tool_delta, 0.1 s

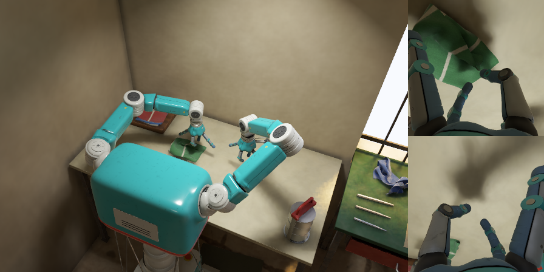R 194 1331 1185, 0 100 -1, -71 -1 -70, 27, tips 0 -21 123, 97 0 108, 0 20 123, -96 0 109. L -36 1391 1343, 0 100 -1, 47 1 88, 22, tips 0 18 122, 96 0 109, 0 -17 122, -96 0 109. Base. Camera 1460, 0 71 71, 100 0 0

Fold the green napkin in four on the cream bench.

R500500500500500500501t500500500i500500500m500500500r500500500 L495505508500500499490t500497500i500500500m500504499r501500501 B500500500
